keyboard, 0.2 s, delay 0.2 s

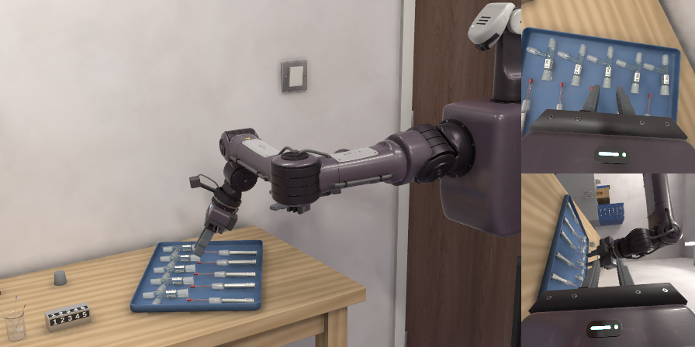R 24 483 1584, -65 0 -76, 0 -100 0, 30. L -163 568 1480, -50 86 -2, -3 0 100, 30. Camera 633, -1 25 97, 100 3 0

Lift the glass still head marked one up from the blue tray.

L> a7 f13 s1 x4
